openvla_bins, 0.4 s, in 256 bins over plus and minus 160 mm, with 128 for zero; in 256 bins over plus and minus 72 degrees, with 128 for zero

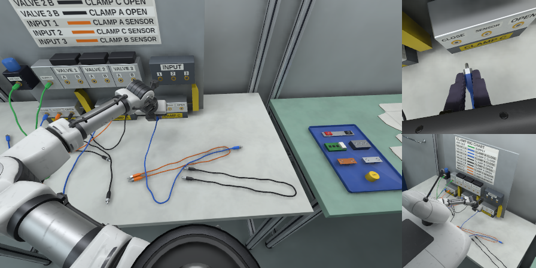R -185 -75 768, 0 21 98, 100 -2 1, 13. Base. Head -4 48. Camera 602, 0 -67 -74

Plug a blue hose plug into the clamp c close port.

123 118 146 128 126 126 0 128 128 128 128 128
